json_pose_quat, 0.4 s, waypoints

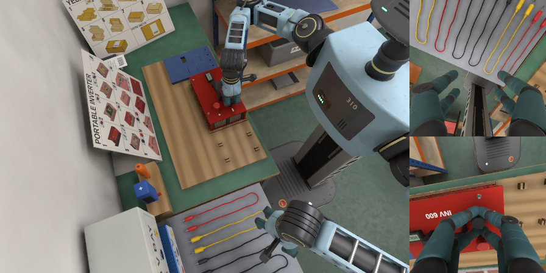R 339 -248 104, 0 0 -100, 17 99 0, 0, tips 21 -3 129, 19 6 131, -19 7 132, -19 0 127. L 420 241 183, 0 0 -100, 43 -90 0, 66, tips 18 41 131, 19 -41 131, -19 -41 131, -19 41 131. Base. Camera 578 235 896, -10 -43 -90, -93 36 -6
{"right": {"position": [0.339, -0.248, 0.104], "rotation": [0.001, -0.083, -0.997, 0.002], "gripper": 0.000, "thumb": [0.021, -0.003, 0.129], "index": [0.019, 0.006, 0.131], "middle": [-0.019, 0.007, 0.132], "ring": [-0.019, 0.000, 0.127]}, "left": {"position": [0.420, 0.241, 0.183], "rotation": [0.001, 0.976, 0.218, -0.001], "gripper": 0.066, "thumb": [0.018, 0.041, 0.131], "index": [0.019, -0.041, 0.131], "middle": [-0.019, -0.041, 0.131], "ring": [-0.019, 0.041, 0.131]}, "base": [0.000, 0.000, 0.000]}

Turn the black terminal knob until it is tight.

{"right": {"position": [0.338, -0.247, 0.105], "rotation": [0.000, -0.146, -0.989, -0.002], "gripper": 0.013, "thumb": [0.020, -0.014, 0.131], "index": [0.019, 0.016, 0.131], "middle": [-0.019, 0.016, 0.131], "ring": [-0.019, -0.018, 0.132]}, "left": {"position": [0.419, 0.242, 0.183], "thumb": [0.018, 0.042, 0.131]}}
